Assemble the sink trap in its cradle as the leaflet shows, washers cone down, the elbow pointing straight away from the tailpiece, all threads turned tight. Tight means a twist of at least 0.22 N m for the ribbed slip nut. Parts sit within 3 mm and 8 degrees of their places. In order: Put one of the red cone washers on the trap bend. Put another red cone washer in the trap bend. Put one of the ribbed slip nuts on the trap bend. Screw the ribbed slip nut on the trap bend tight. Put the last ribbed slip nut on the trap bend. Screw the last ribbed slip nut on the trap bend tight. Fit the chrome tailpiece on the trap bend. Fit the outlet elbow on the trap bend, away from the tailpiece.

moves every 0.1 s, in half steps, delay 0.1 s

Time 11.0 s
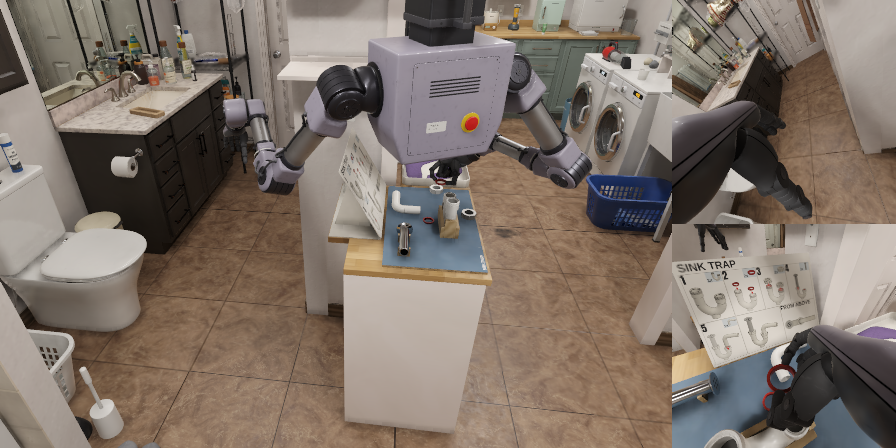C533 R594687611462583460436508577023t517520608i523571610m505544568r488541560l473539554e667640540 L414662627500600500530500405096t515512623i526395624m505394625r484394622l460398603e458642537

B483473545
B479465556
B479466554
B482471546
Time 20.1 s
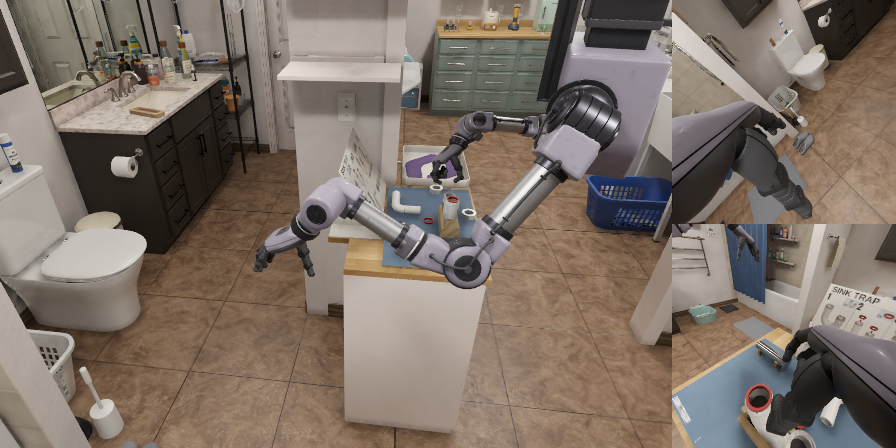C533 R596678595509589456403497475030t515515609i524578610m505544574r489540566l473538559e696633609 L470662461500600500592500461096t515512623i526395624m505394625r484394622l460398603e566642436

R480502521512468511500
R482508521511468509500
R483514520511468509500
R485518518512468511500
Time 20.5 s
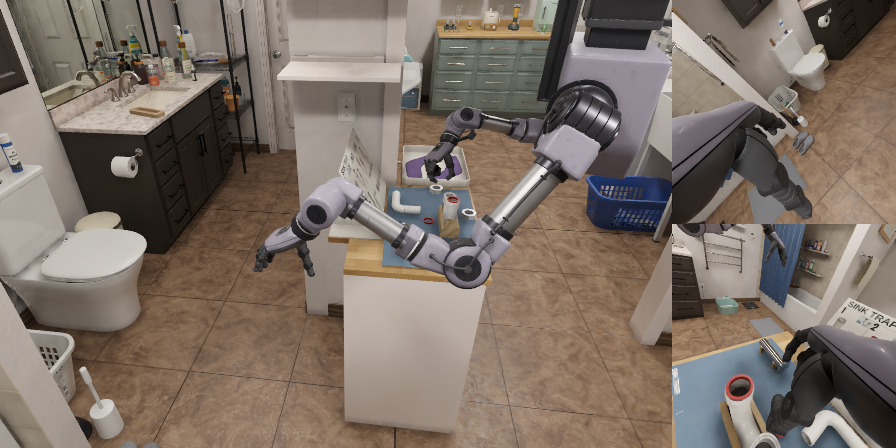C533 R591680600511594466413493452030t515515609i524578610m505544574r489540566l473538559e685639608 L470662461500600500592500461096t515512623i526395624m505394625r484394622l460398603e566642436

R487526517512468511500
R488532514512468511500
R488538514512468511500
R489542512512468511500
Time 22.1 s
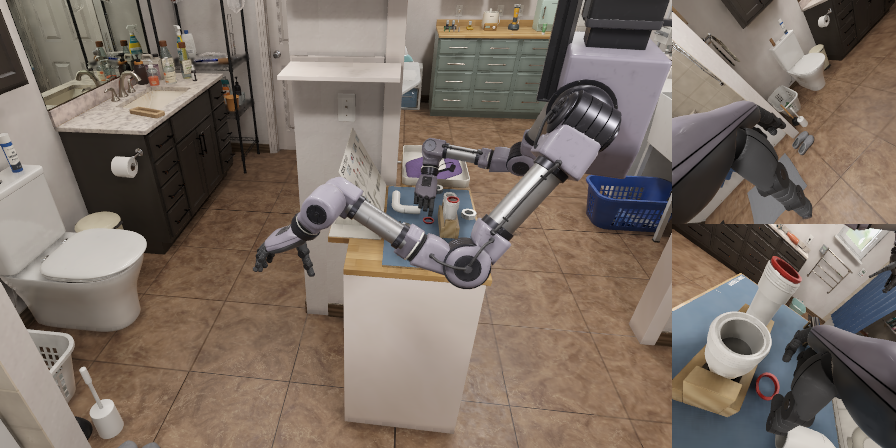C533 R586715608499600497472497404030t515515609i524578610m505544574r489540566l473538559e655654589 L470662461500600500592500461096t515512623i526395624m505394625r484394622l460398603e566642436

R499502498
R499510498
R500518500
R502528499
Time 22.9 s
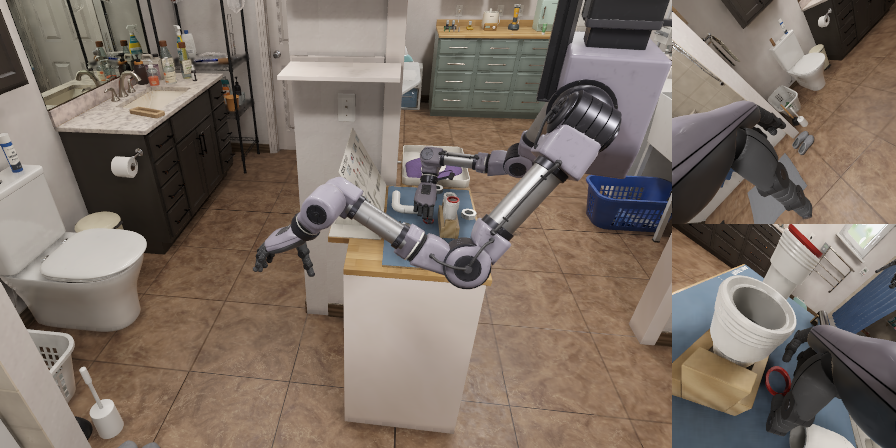C533 R586724607499600497471497404030t515515609i524578610m505544574r489540566l473538559e652655588 L470662461500600500592500461096t515512623i526395624m505394625r484394622l460398603e566642436

R502512499
R502506499
Rt500499500
hold
Rt500501500i500499500
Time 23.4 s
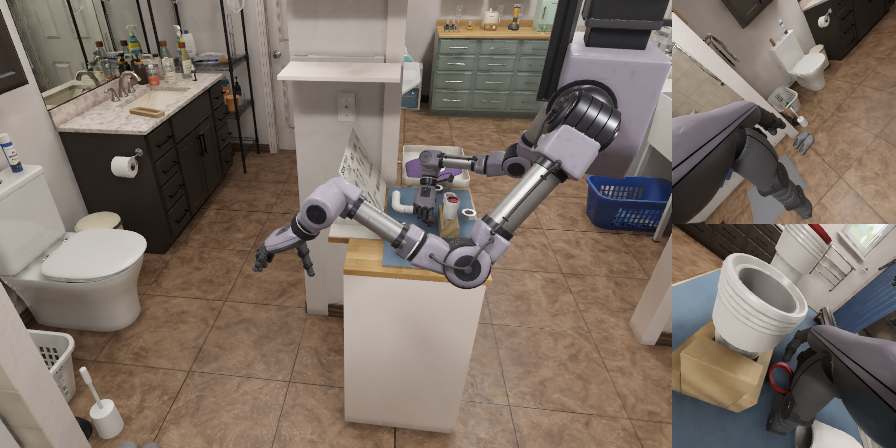C533 R586726607499600498472498404030t515516608i524578610m505544574r489540566l473538559e650655587 L470662461500600500592500461096t515512623i526395624m505394625r484394622l460398603e566642436

Rt500505500i500495499
hold
hold
R499502498t500505500i499495500
hold
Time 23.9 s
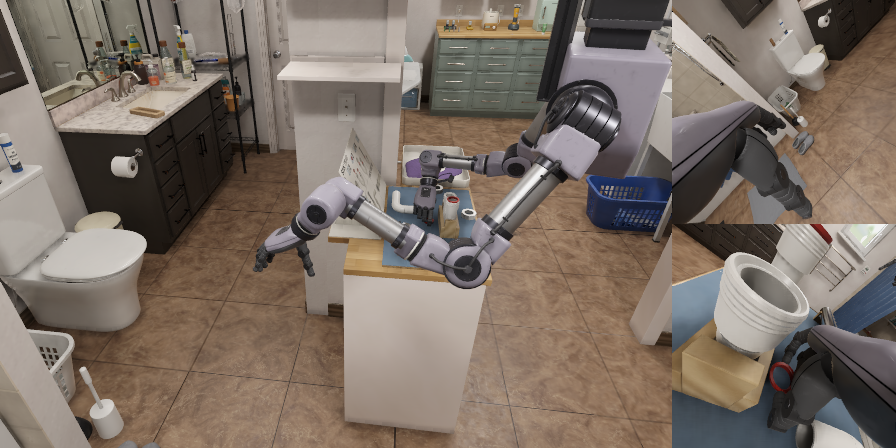C533 R586726608499600498471498404025t515519608i523573609m505544574r489540566l473538559e650655587 L470662462500600500592500461096t515512623i526395624m505394625r484394622l460398603e566642436

Rt501500500i500499500
Rt500502500i500498499m500500498r500500498l500500499
Rt501503499i500497498m500500497r500500497l500500497
R500498500t500505500i499496499m500500497
R499492498m500500497r500500497
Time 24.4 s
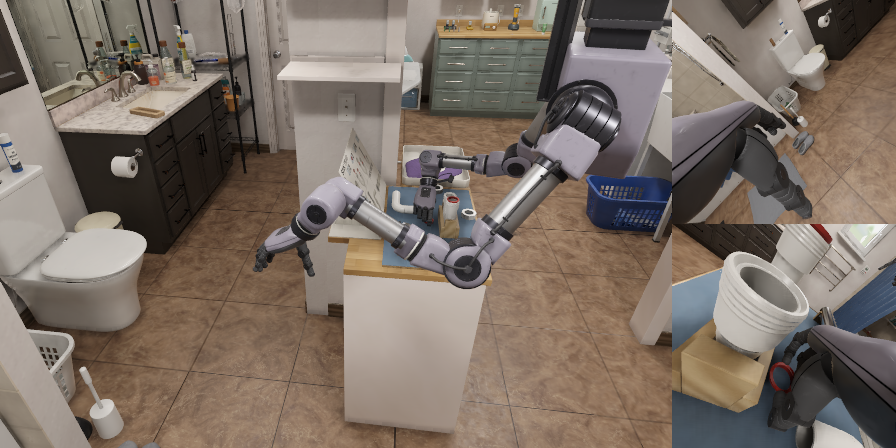C533 R586726607499600498471497404023t515520608i523571609m505544572r489540564l473538557e650655587 L470662462500600500592500461096t515512623i526395624m505394625r484394622l460398603e566642436

R500480500m500500497r500500497l500500498
R501470502t501505499i500496499m500500497l500500498
R501470502m500500497r500500497l500500498
R500476500m500500497l500501498
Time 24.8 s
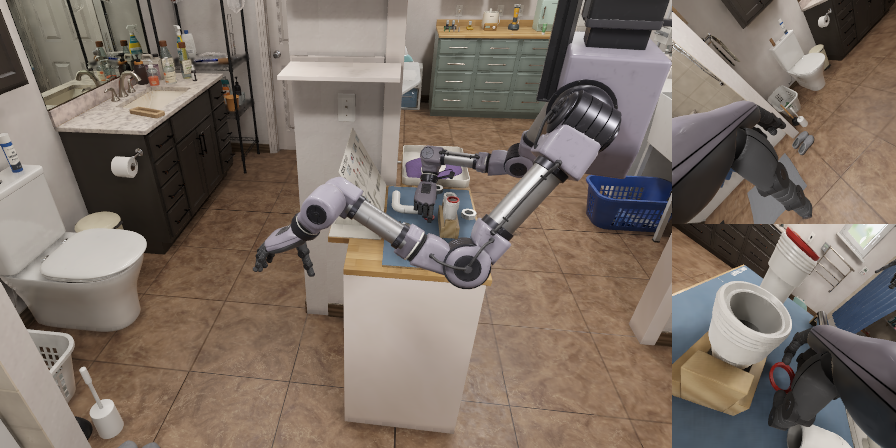C533 R586721607499600498471497404022t515521608i523572610m505544568r489540560l473538555e653655588 L470662461500600500592500461096t515512623i526395624m505394625r484394622l460398603e566642436

hold
R500496500m500500498r500501499l500501498
hold
hold
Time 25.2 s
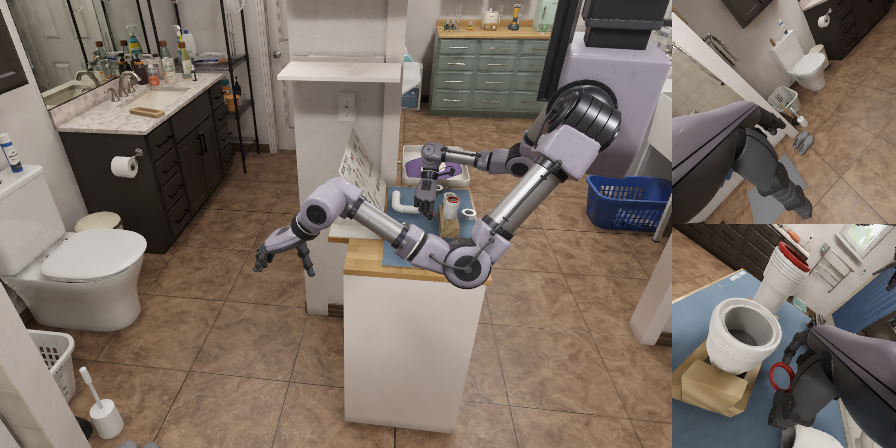C533 R586719607499600498471497404022t515521608i523572610m505544565r488541558l472539553e654655588 L470662461500600500592500461096t515512623i526395624m505394625r484394622l460398603e566642436

R499490504501504502500i500495498r500501499
R500478513503508503500
R506458523504514507500
R508440531505518509500
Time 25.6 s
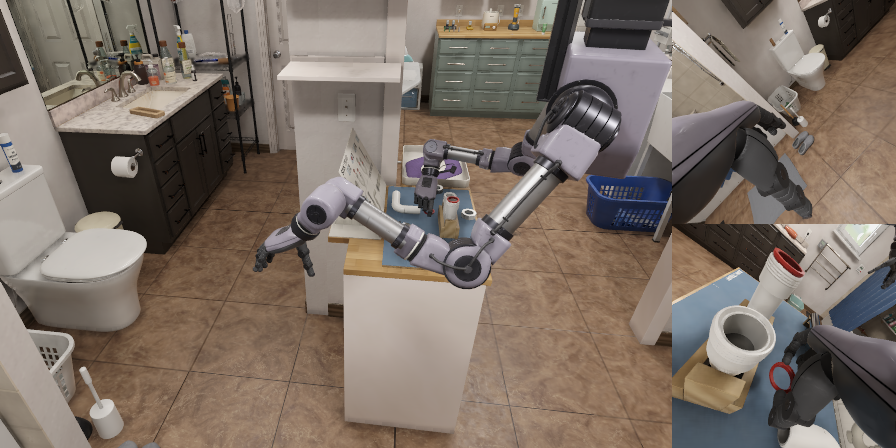C533 R586714610496600500466498406022t515520608i523571609m505544565r488542557l472539552e659654591 L470662461500600500592500461096t515512623i526395624m505394625r484394622l460398603e566642436

R514428531504518507500
R519420527502518506500
R532430513501516502500
R546442498499514496500
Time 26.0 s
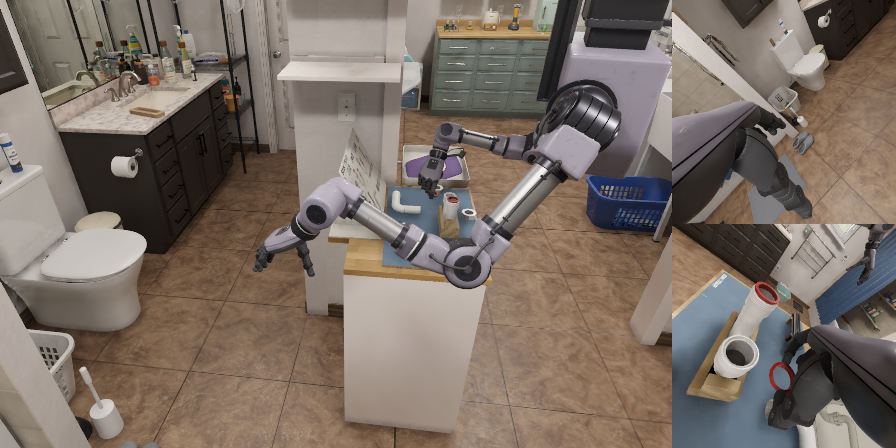C533 R589699616492600503455499411022t515520608i523571609m505544565r488542557l472539552e670649599 L470662461500600500592500461096t515512623i526395624m505394625r484394622l460398603e566642436

R555468482496510493500
R557490475493508492500
R547502476494506494500
R531506486496502495500
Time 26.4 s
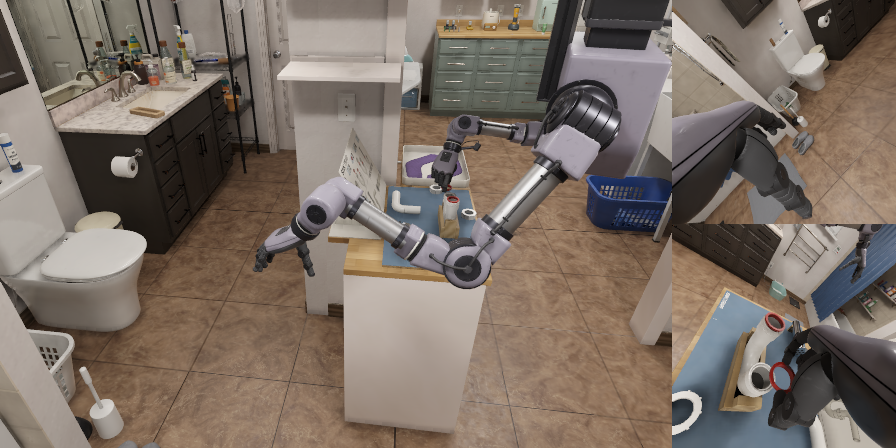C533 R601693611498600501448500415022t515520608i523571609m505544565r488542557l472539552e686640607 L470662461500600500592500461096t515512623i526395624m505394625r484394622l460398603e566642436

R515506493
hold
hold
R500500500
hold
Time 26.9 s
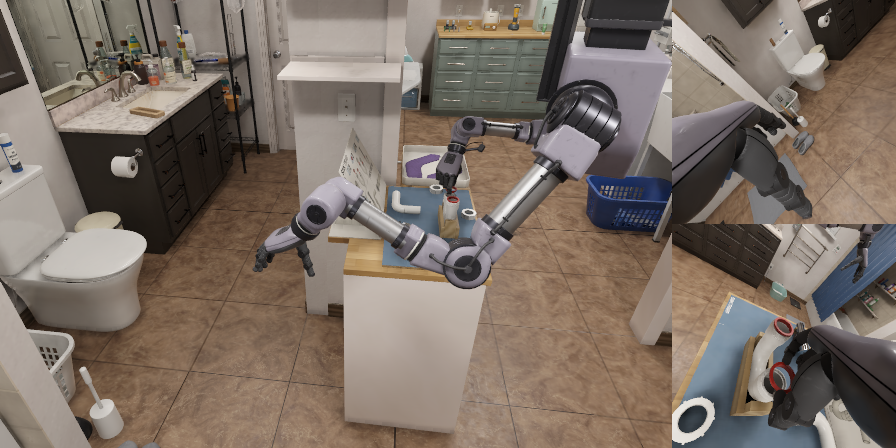C533 R604694610499600500448500415022t515520608i523571609m505544565r488542557l472539552e690638607 L470662461500600500592500461096t515512623i526395624m505394625r484394622l460398603e566642436

R500504500
R500508500
R500512500503502501500
R500514500
R499514498
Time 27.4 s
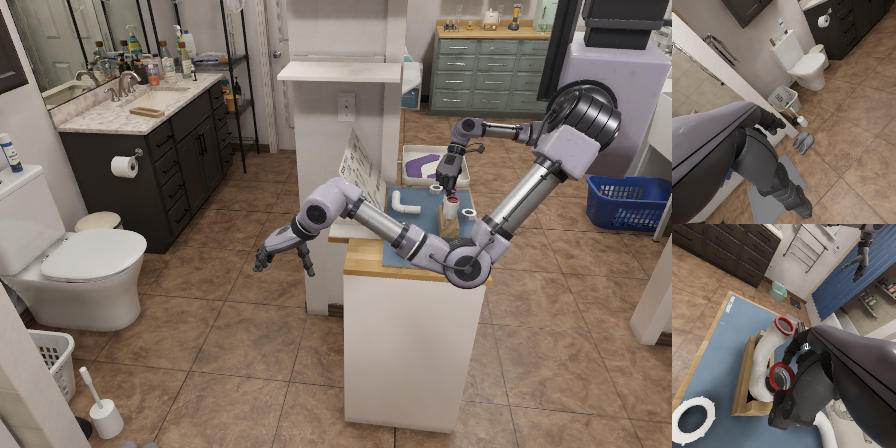C533 R604696610499600501447500415022t515520608i523571609m505544565r488542557l472539552e690639606 L470662461500600500592500461096t515512623i526395624m505394625r484394622l460398603e566642436

R497514499
R500510500
R501506502t500503499i500497499
Rt500501500i500499500
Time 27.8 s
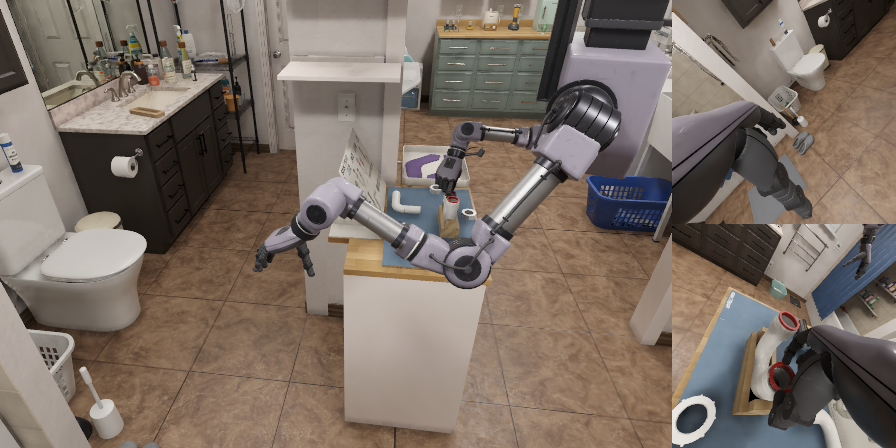C533 R604699610499600501447500415022t515520608i523571609m505544565r488542557l472539552e689641604 L470662461500600500592500461096t515512623i526395624m505394625r484394622l460398603e566642436

Rt500499500i500501500
hold
Rt500499500i500501500
Rt500499500i500501500
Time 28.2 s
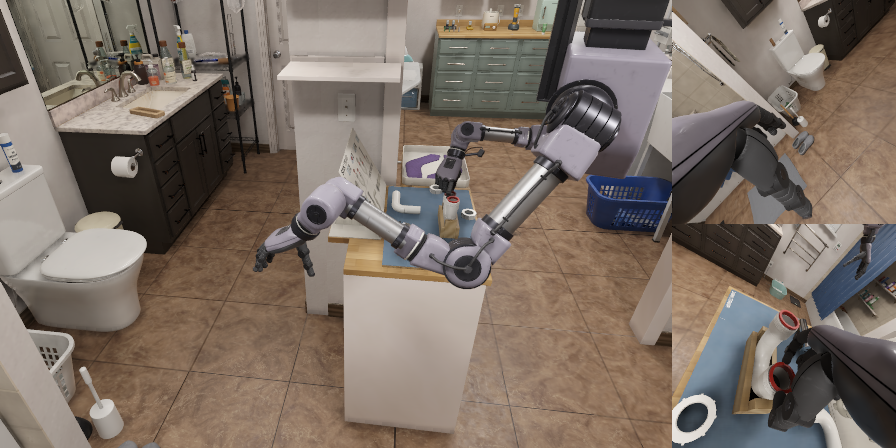C533 R604699610499600501447500415024t515519608i523573609m505544565r488542557l472539552e689641604 L470662461500600500592500461096t515512623i526395624m505394625r484394622l460398603e566642436

Rt500497500i500503500
Rt500495501i500505501m500500503r500499503l500499502
Rt500497501m500500506r500499505l500499504
Rm500500506r500498506l500499505
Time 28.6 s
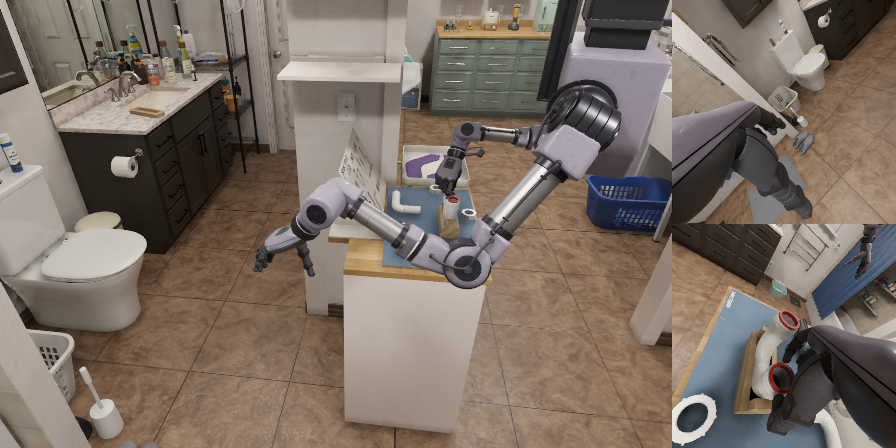C533 R604699610499600501447500415030t515515609i524577610m505544566r488541559l473539553e689641604 L470662461500600500592500461096t515512623i526395624m505394625r484394622l460398603e566642436

Rm500500505r500499505l500499505
Rm500500504
Rr500500502
Rl500500501
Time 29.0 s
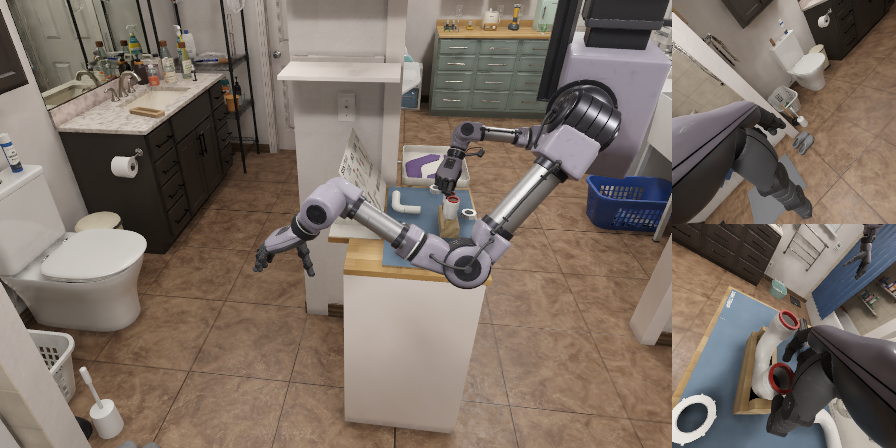C533 R604699610499600501447500415031t515515609i524578610m505544574r489540565l473537559e689641604 L470662461500600500592500461096t515512623i526395624m505394625r484394622l460398603e566642436

Rr500500501
hold
R500492500
R500484500
R500476500
R500472500
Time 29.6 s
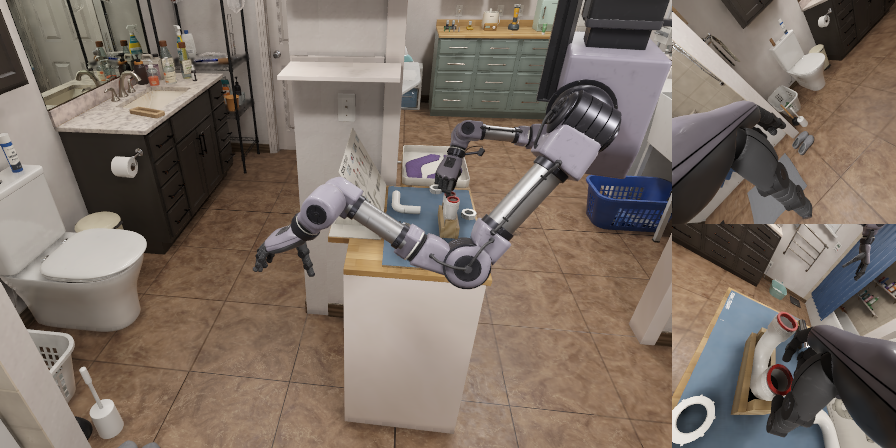C533 R604697610499600501447500415031t515515609i524578610m505544574r489540566l473537560e690639606 L470662461500600500592500461096t515512623i526395624m505394625r484394622l460398603e566642436

R500474500
R502482499
R502490499
hold
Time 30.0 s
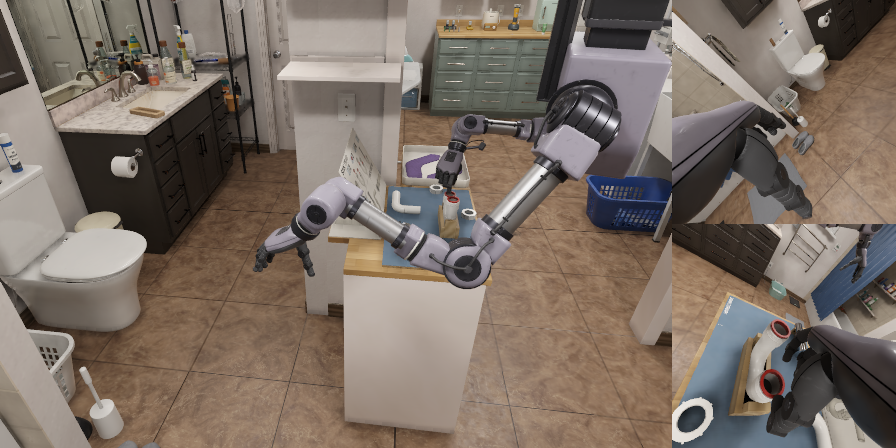C533 R604692610499600501447500415031t515515609i524578610m505544574r489540566l473537560e691636609 L470662461500600500592500461096t515512623i526395624m505394625r484394622l460398603e566642436

hold
hold
Ri500501502m500500501
Rt500496507i500507509m500501512
Rt500487513i501517514m500510532
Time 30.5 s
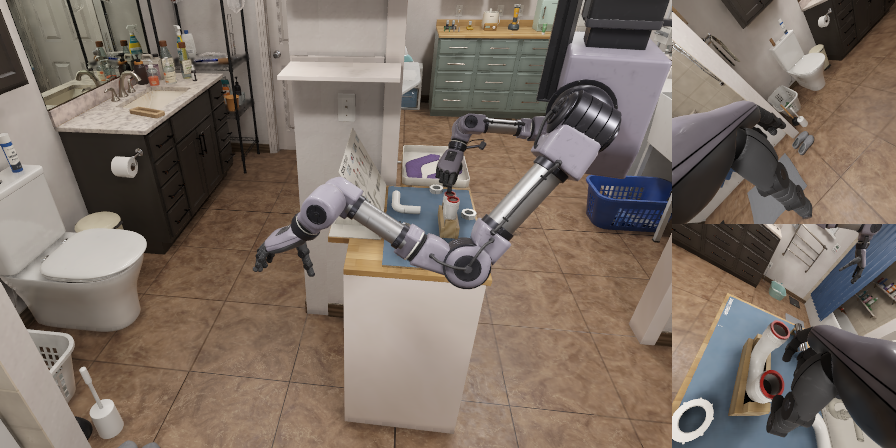C533 R604691610499600501447500415032t515515610i524579612m505544575r489540566l473537560e692635609 L470662461500600500592500461096t515512623i526395624m505394625r484394622l460398603e566642436

Rt500477512i502521511m500538546
Rt501479507i502517505m500559537
Ri501507501m500544518
Ri500503500m500525502
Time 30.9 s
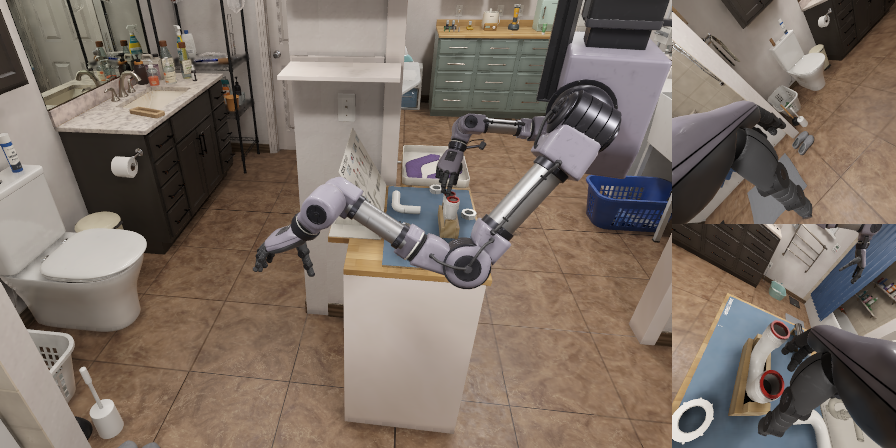C533 R604691610499600501447500415090t515491624i526603625m505589626r489540566l473537560e692635609 L470662461500600500592500461096t515512623i526395624m505394625r484394622l460398603e566642436

Rt500498499i500502499m500511499
hold
Rt500504501i500499500m500499500
R497494511500502500500t500508501i500497500m500492500
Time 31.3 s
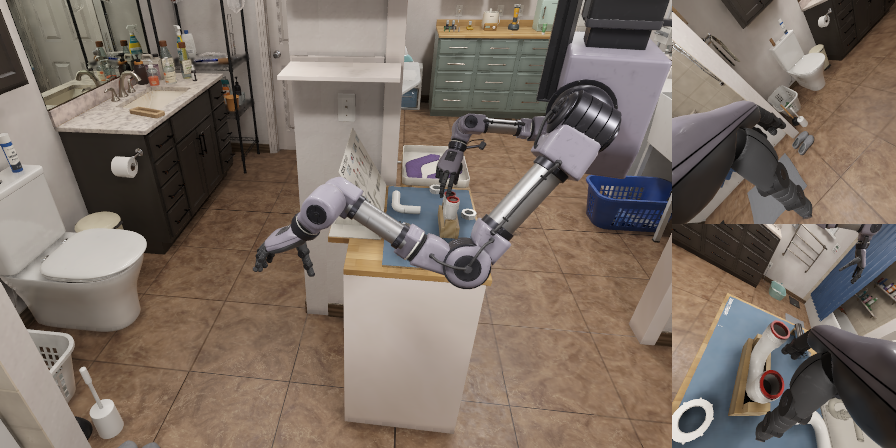C533 R604691610499600501447500415096t515488623i526602626m505606625r489540566l473537560e692635609 L470662461500600500592500461096t515512623i526395624m505394625r484394622l460398603e566642436

R493486525500508500500t500511501i500495499m500489500
R492480553500516500500t500507500i499494499m500489500
R489476577499522498500t499506500i500494498m500495500
R490480598499528498500t499505500i500499499m500495500
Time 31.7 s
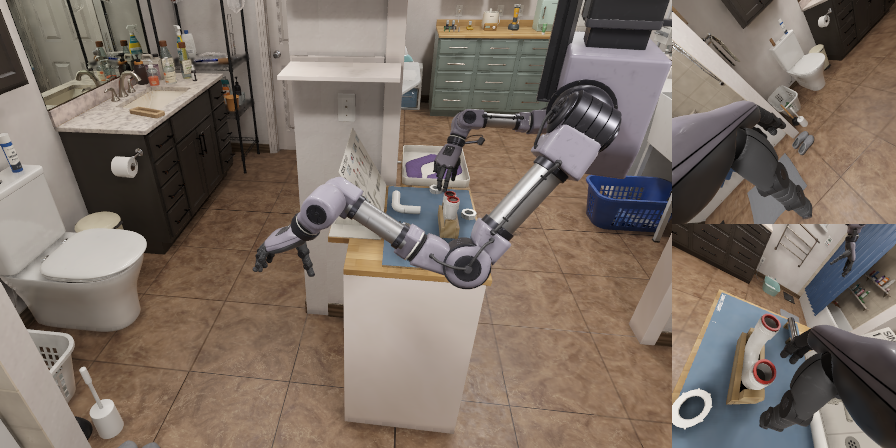C533 R602688621500600501438501421078t515500624i525593625m505592625r489540566l473538560e691628617 L470662461500600500592500461096t515512623i526395624m505394625r484394622l460398603e566642436

R490492604499530498500i500497500
R497510606500532500500t500505500
R502526602500532500500t500501500
R508542596500532500500
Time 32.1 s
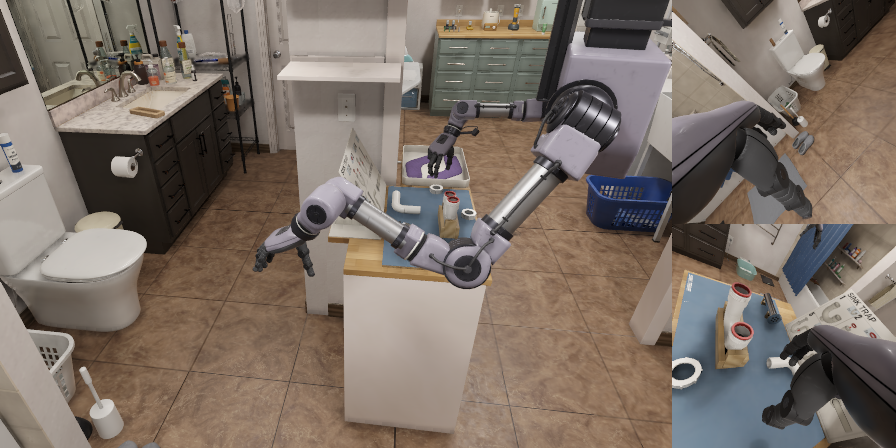C533 R601688641500600500423500436070t515505624i524590625m505590625r489540566l473538560e688623622 L470662461500600500592500461096t515512623i526395624m505394625r484394622l460398603e566642436

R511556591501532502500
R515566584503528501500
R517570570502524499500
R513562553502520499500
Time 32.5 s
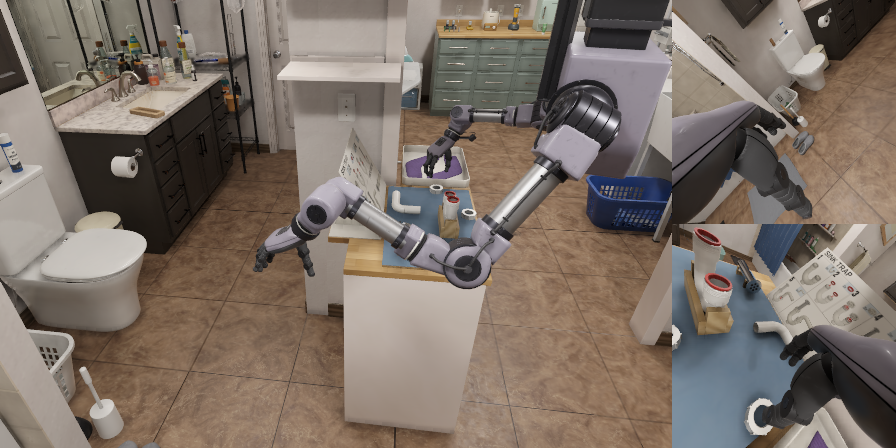C533 R604700661500600499411500455071t515504624i524590625m505590625r489540566l473538560e681628621 L470662461500600500592500461096t515512623i526395624m505394625r484394622l460398603e567642436

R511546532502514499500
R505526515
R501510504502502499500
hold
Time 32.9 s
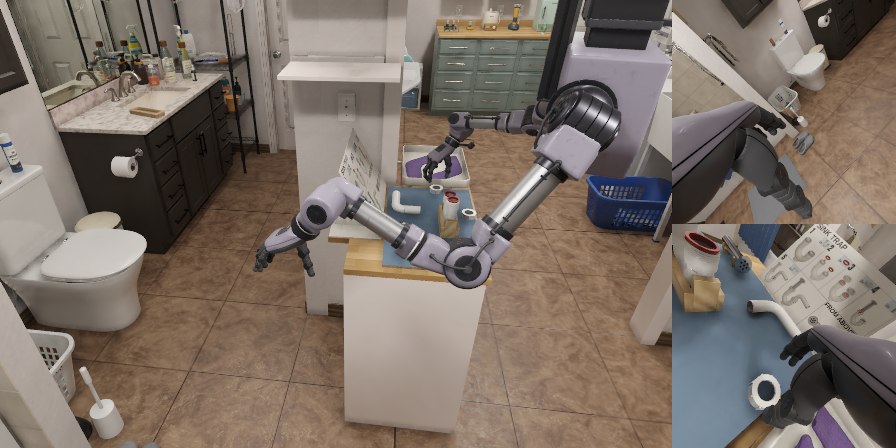C533 R606708667500600499407500463071t515504624i524590625m505590625r489540566l473538560e674632620 L470662461500600500592500461096t515512623i526395624m505394625r484394622l460398603e567642436

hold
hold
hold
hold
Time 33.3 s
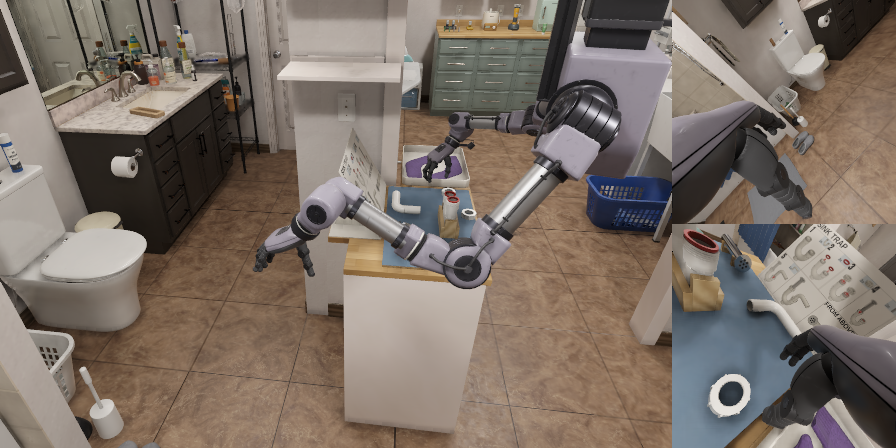C533 R606708667500600500407500463071t515504624i524590625m505590625r489540566l473538560e674632620 L470662461500600500592500461096t515512623i526395624m505394625r484394622l460398603e566642436

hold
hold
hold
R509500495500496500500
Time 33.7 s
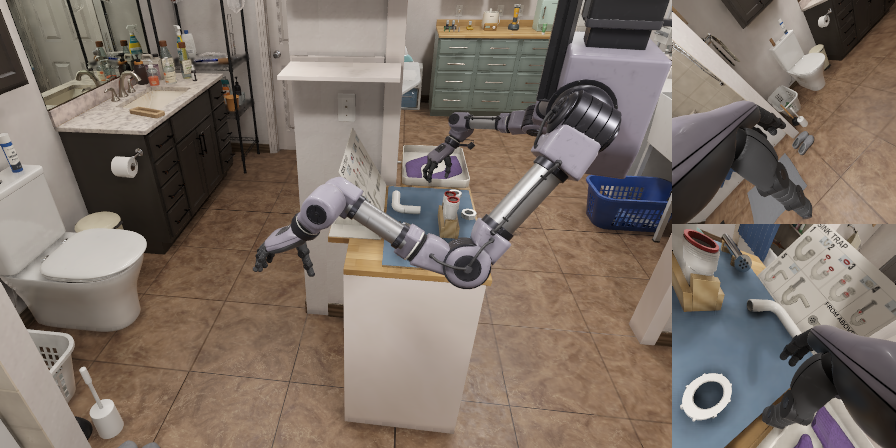C533 R606708667500600500407500463071t515504624i524590625m505590625r489540566l473538560e674632620 L470662461500600500592500461096t515512623i526395624m505394625r484394622l460398603e566642436

R520500485500490500500
R536500474500484500500
R548500466500478500500
R555500461500476500500
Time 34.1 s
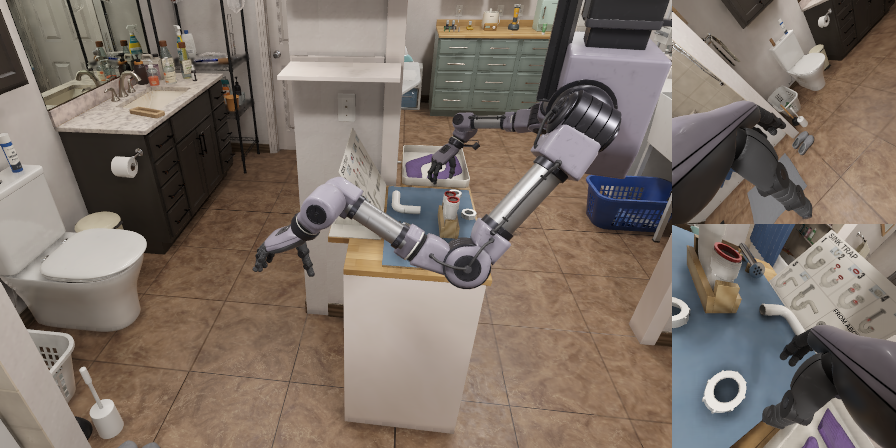C533 R611708663500600500411500455071t515504624i524590625m505590625r489540566l473538560e679631620 L470662461500600500592500461096t515512623i526395624m505394625r484394622l460398603e566642436

R553500462498476501500
R541500470498482501500
R525500481498488501500
R511500490
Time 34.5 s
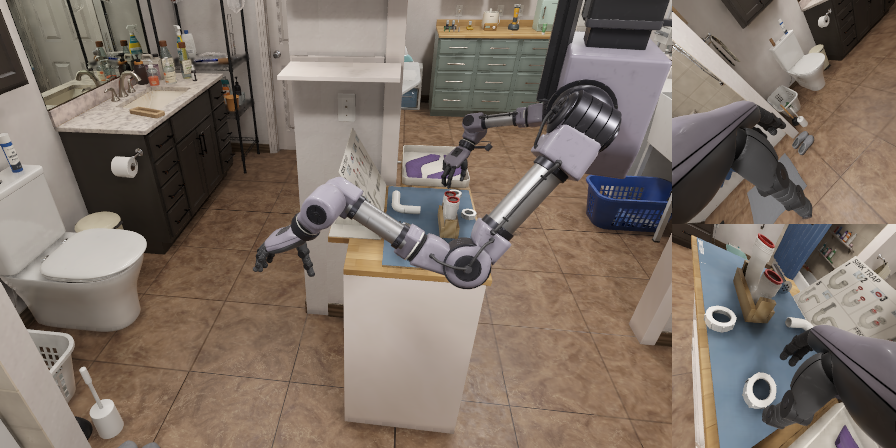C533 R621709655500600500419500442071t515504624i524590625m505590625r489540566l473538560e689625621 L470662461500600500592500461096t515512623i526395624m505394625r484394622l460398603e566642436

hold
hold
hold
R501510502
R501522502
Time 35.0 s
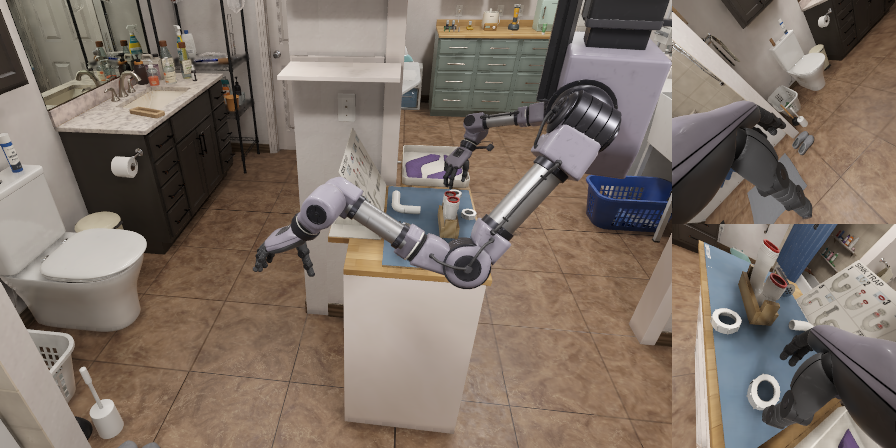C533 R622709655500600500420500440071t515504624i524590625m505590625r489540566l473538560e690624621 L470662461500600500592500461096t515512623i526395624m505394625r484394622l460398603e566642436

R498536501
R500544500
R499542498502500499500
R500534500
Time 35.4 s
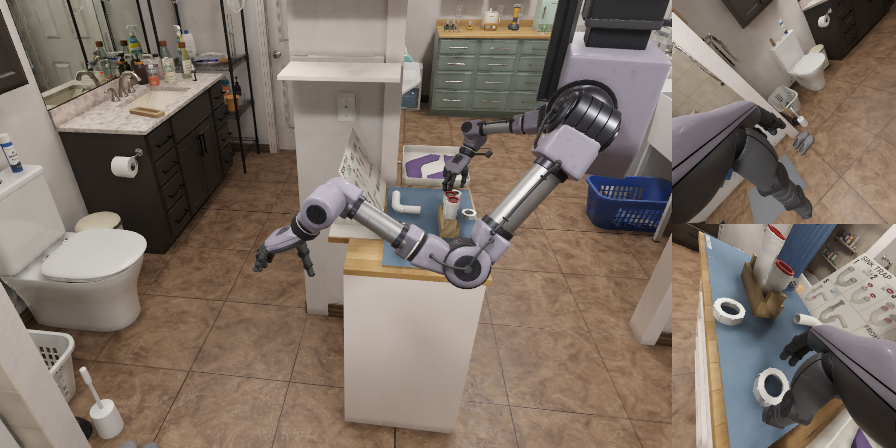C533 R622717655500600499420499440071t515504624i524590625m505590625r489540566l473538560e686630618 L470662461500600500592500461096t515512623i526395624m505394625r484394622l460398603e566642436

R500522500
R500514500
hold
R500502500
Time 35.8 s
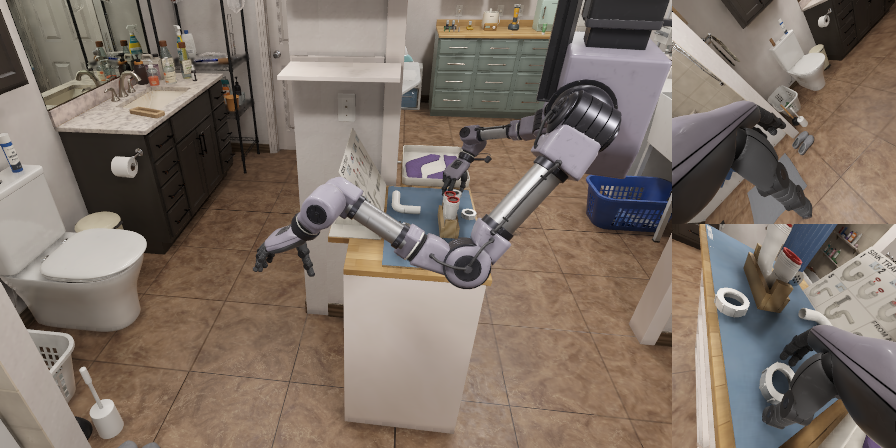C533 R622721655500600500420500440071t515504624i524590625m505590625r489540566l473538560e682634616 L470662461500600500592500461096t515512623i526395624m505394625r484394622l460398603e566642436

Rt500503500i500498500m500498500
Rt500506500i500495500m500495500
Rt500509500i499492500m500492500
Rt500511500i499490500m500490500
Rt500511500i499489500m500489500
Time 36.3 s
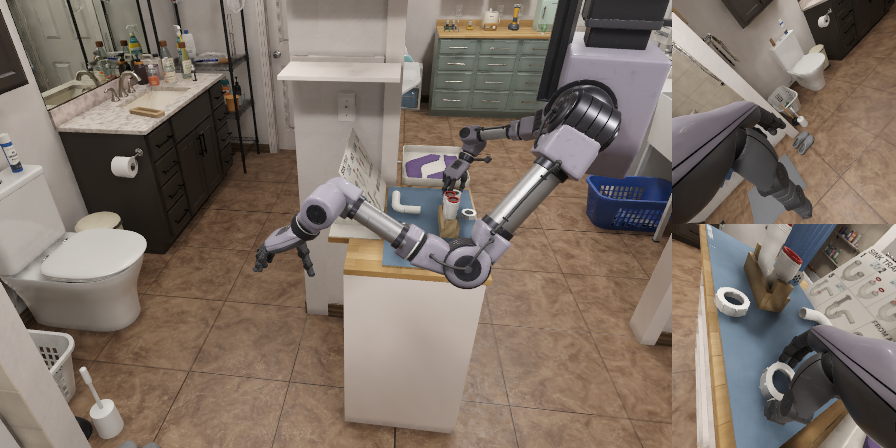C533 R622721655500600500420500440057t515511624i524583625m505583625r489540566l473538560e682634616 L470662461500600500592500461096t515512623i526395624m505394625r484394622l460398603e566642436

Rt500501500i500499500m500499500
Rt501508499i500497499m500498499r500500499l500500499
Rt502516498i500494499m500496498r500500497l500500497
Rt502519497i499491499m500492498
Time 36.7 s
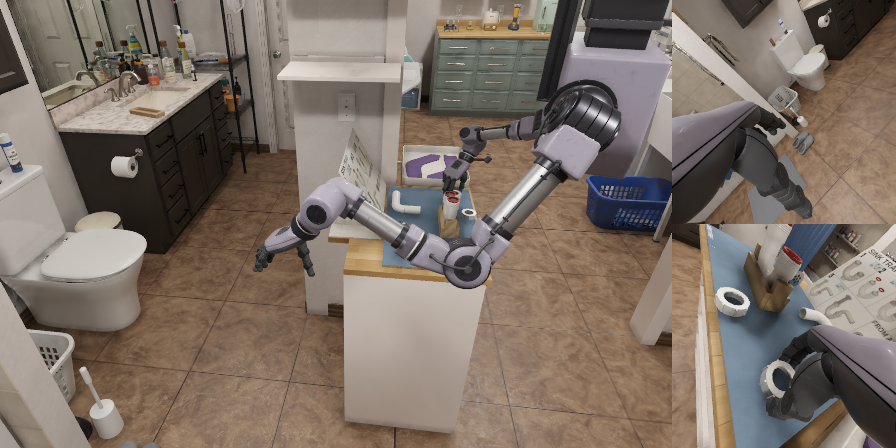C533 R622721655500600500420500440048t515516624i523580625m505579625r489540565l473538559e682634616 L470662461500600500592500461096t515512623i526395624m505394625r484394622l460398603e566642436

R500496500i499491499r500500497
R500490500t501518497i499487499m500490499r500500497l500500498
R501478502m500490498l500500498
R499468503t501519496r500500497l500500498
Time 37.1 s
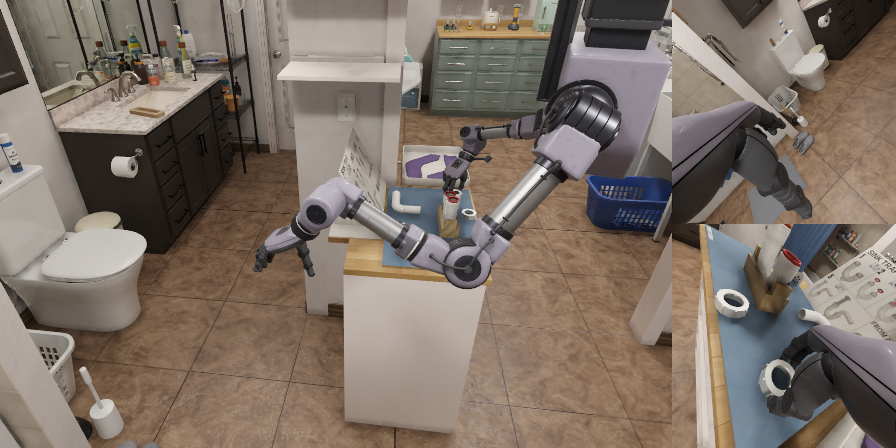C533 R622720655500600500420500440045t515518624i523579625m505577625r489540561l473538556e683633616 L470662461500600500592500461096t515512623i526395624m505394625r484394622l460398603e566642436

R501468502i499488498m500491498l500500498
R500474500t502520496r500501497l500501498
R501486497
R500494500
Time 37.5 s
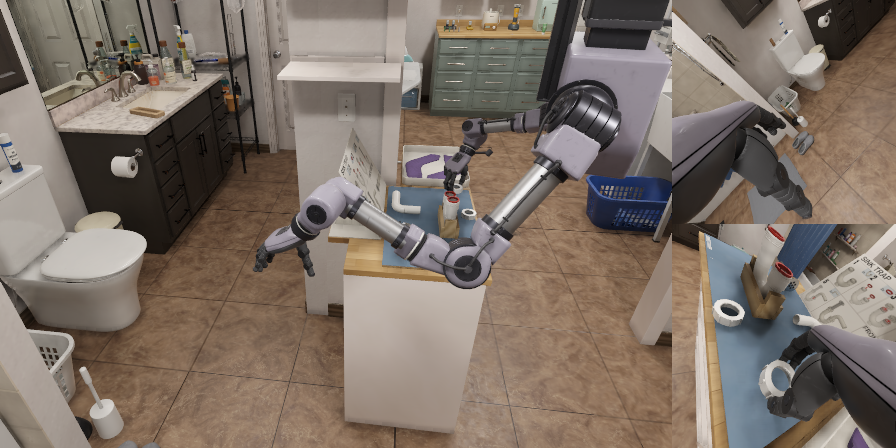C533 R622714655500600500420500440045t514517624i523578625m505577625r488541558l473538553e687629618 L470662461500600500592500461096t515512623i526395624m505394625r484394622l460398603e566642436

R500500500r500501498l500501498
hold
R499500498
R501494489500496500500
R501488477500490500500
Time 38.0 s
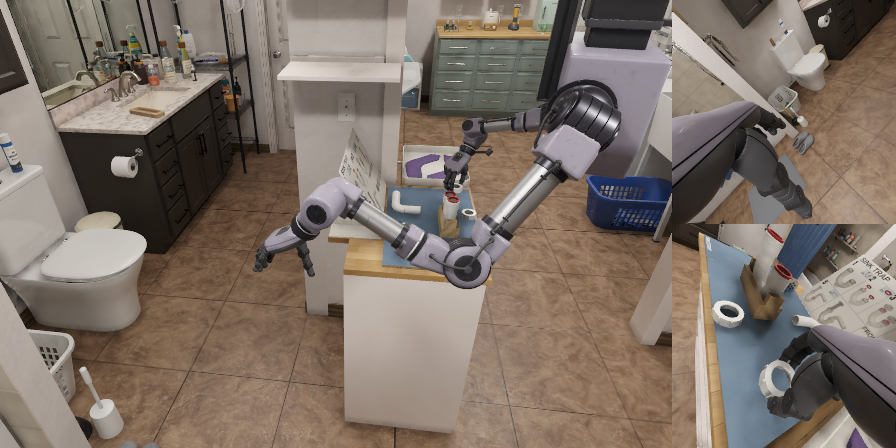C533 R622713654500600500420500440045t514517624i523578625m505577625r488542556l472539551e688628619 L470662461500600500592500461096t515512623i526395624m505394625r484394622l460398603e566642436

R500480462500482500500
R500474454500478500500
R500476460498482501500
R500484473498488501500
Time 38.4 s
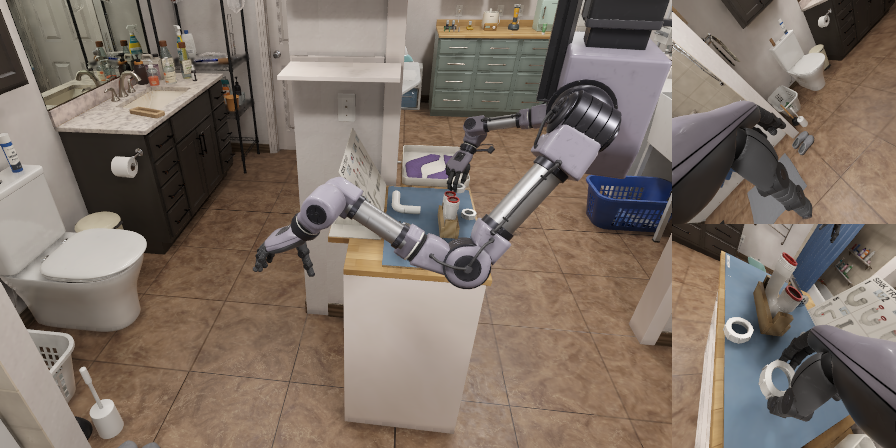C533 R622709646500600501429500430045t514517624i523578625m505577625r488542556l472539551e692625619 L470662461500600500592500461096t515512623i526395624m505394625r484394622l460398603e566642436

R499490485500492500500
hold
hold
hold
hold
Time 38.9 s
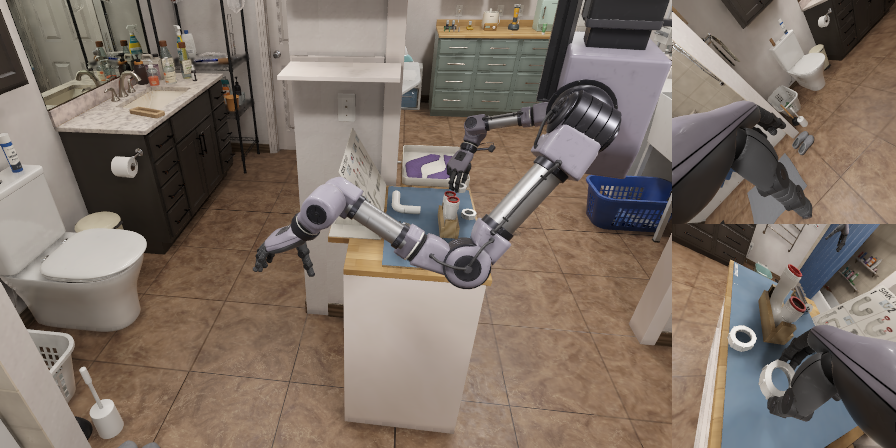C533 R622707643500600500432500427045t514517624i523578625m505577625r488542556l472539551e694623620 L470662461500600500592500461096t515512623i526395624m505394625r484394622l460398603e566642436

R500490500e500492500 L500490500e500490500
R500474500e500474500 L500474500e500474500
R500460500e501460502 L500458500e500460500
R500452500t504520496r500501500l500501500e503452503 L500452500e497456499
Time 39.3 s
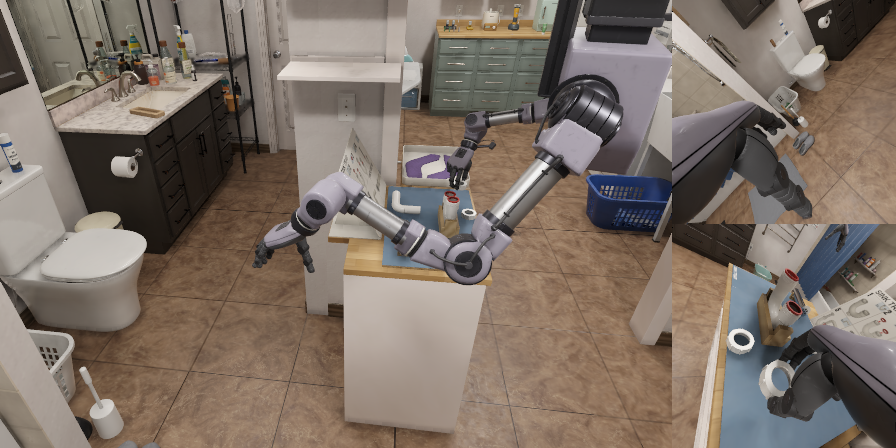C533 R622703643500600500432500427045t514517624i523578625m505577625r488542556l472539551e694620620 L470658461500600500592500461096t515512623i526395624m505394625r484394622l460398603e566639436

R500450500e504448505 L500450500e497456499
R500454500e501454504 L500454500e498458501
R499462498e499462498 L500462500e500460500
R500474500e493476492 L500476500e504464501
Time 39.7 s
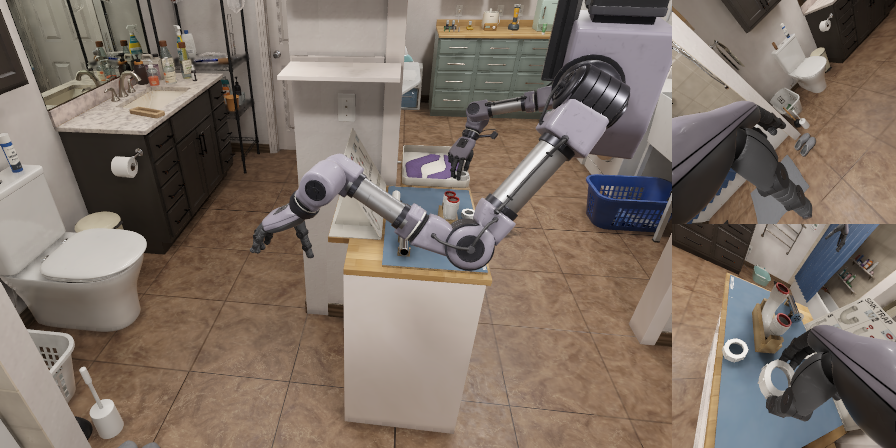C533 R622693643500600500432500427045t516517624i523578625m505576625r488543556l472540551e695609621 L470648461500600500592500461096t515512623i526395624m505394625r484394622l460398603e566630436

L500490500
Rt501520496m500492498
hold
R500498500
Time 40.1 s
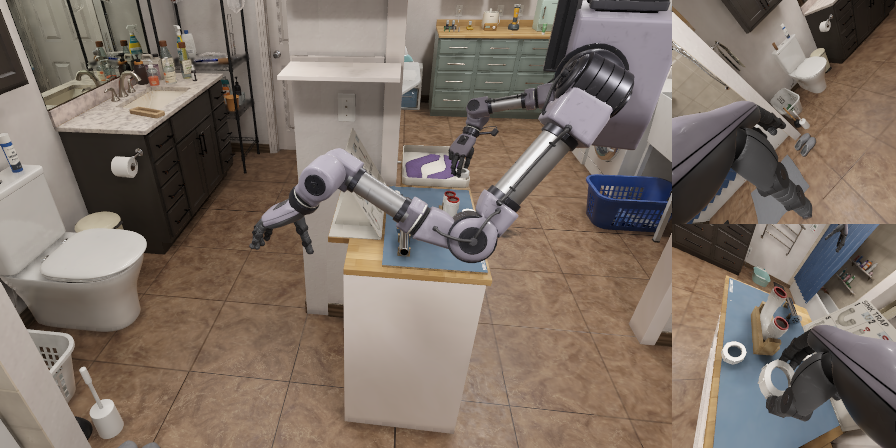C533 R622690643500600500432500427045t516517624i523578625m505576625r488543556l472540551e694606620 L470646461500600500592500461096t515512623i526395624m505394625r484394622l460398603e567625436

hold
B499501502
B491506514
B481512530
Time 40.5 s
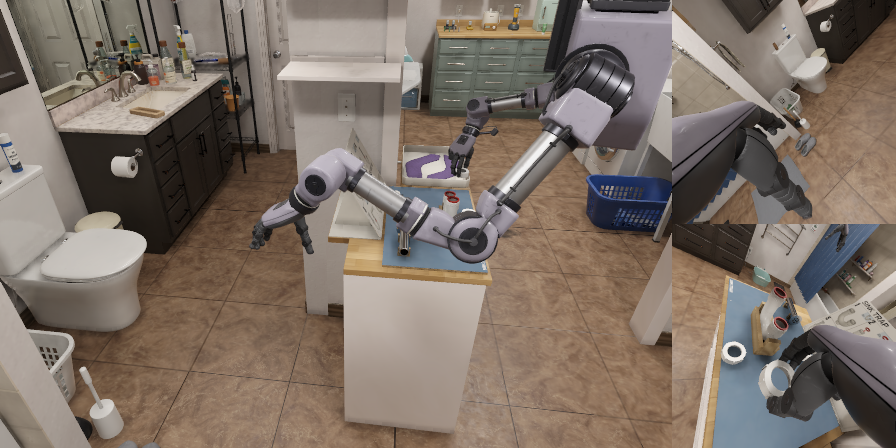C533 R622690643500600500432500426045t515517624i523578625m505576625r488543556l472540551e694606620 L471645460500600500592500462096t515512623i526395624m505394625r484394622l460398603e567625436

B473516541
B474516540
L501500502 B482511528
B491506513
